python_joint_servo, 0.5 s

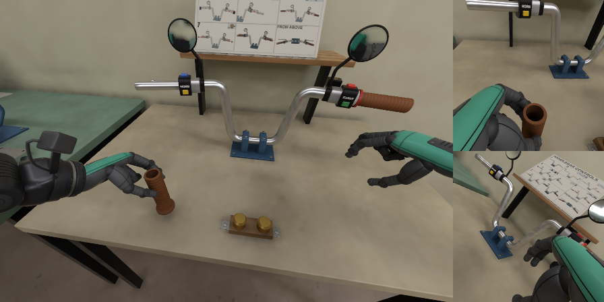R joints 94 126 -79 140 110 -23 -15, 424 -340 178, 43 17 -89, 83 32 46, 54, tips 15 12 124, 23 81 125, 6 81 125, -10 41 66, -22 40 59. L joints 57 83 -47 137 72 -40 70, 455 125 121, -3 -65 -76, -100 3 1, 29, tips 15 -25 124, 24 -69 126, 6 -68 125, -10 -41 57, -22 -41 51. Torso joints 158. Base. Head -6 26. Camera 197 -9 428, 77 -9 -64, -10 -100 2
right.servo_j([1.633, 2.195, -1.383, 2.448, 1.914, -0.406, -0.270])
right.gripper.move(0.054)
right.move_thumb(0.015, 0.012, 0.124)
right.move_index(0.023, 0.081, 0.125)
right.move_middle(0.006, 0.081, 0.125)
right.move_ring(-0.010, 0.041, 0.066)
right.move_little(-0.022, 0.040, 0.059)
left.servo_j([0.988, 1.442, -0.821, 2.393, 1.256, -0.698, 1.223])
left.gripper.move(0.029)
left.move_thumb(0.015, -0.025, 0.124)
left.move_index(0.024, -0.069, 0.126)
left.move_middle(0.006, -0.068, 0.125)
left.move_ring(-0.010, -0.041, 0.057)
left.move_little(-0.022, -0.041, 0.051)
torso.move(0.158)
base.move(0.000, 0.000, 0.000)
head.move(-0.100, 0.451)

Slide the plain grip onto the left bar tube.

right.servo_j([1.634, 2.195, -1.384, 2.448, 1.915, -0.407, -0.272])
right.gripper.move(0.053)
right.move_index(0.024, 0.081, 0.125)
right.move_little(-0.021, 0.040, 0.059)
left.servo_j([1.020, 1.431, -0.725, 2.124, 1.787, -0.702, 1.123])
left.gripper.move(0.014)
left.move_thumb(0.017, -0.042, 0.120)
left.move_index(0.022, -0.059, 0.123)
left.move_middle(0.006, -0.061, 0.122)
left.move_ring(-0.010, -0.044, 0.055)
left.move_little(-0.021, -0.041, 0.051)
head.move(-0.097, 0.451)
